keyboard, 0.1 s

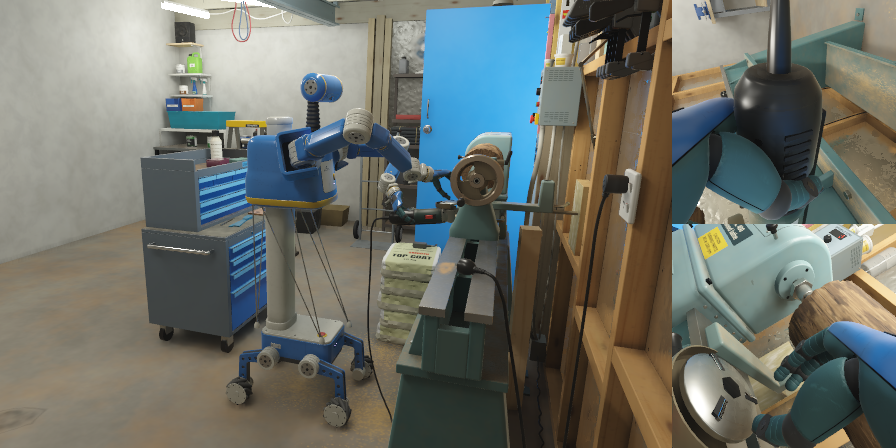R 479 336 1952, 61 79 5, 67 -55 50, 40, tips 18 19 124, 21 75 125, 4 75 125. L 337 467 2026, 77 58 -26, 35 -5 93, 36, tips 29 -26 123, 20 -76 126, 10 -79 124. Base. Camera 1373, 0 24 97, 100 -1 0

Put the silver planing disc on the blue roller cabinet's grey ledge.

R> w2 k2 q2 j2 z20 thumb 0 -9 0 index 0 10 0 middle 0 10 0 L> x15
